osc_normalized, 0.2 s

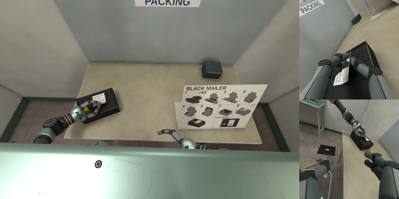R 204 -45 1020, 26 85 -46, 92 -6 39, 75, tips 0 -46 145, 12 45 146, -12 46 147. L 430 318 914, 67 -70 -26, -63 -36 -69, 0, tips 0 8 145, 12 -6 147, -12 -7 147. Base. Head 2 62. Camera 114 3 1593, 47 1 -88, 3 -100 0

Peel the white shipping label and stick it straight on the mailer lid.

[0.000, 0.000, 0.000, 0.000, 0.000, 0.000, -0.19, 0.000, 0.000, 0.000, 0.000, 0.000, 0.000, 0.000, 0.000, 0.000, 0.014, 0.010, 0.002, -0.028, 0.081, -0.001, 0.93, 0.000, 0.024, 0.003, 0.000, -0.023, 0.003, 0.000, -0.023, 0.003, 0.000, 0.000, 0.000, 0.000, 0.000]
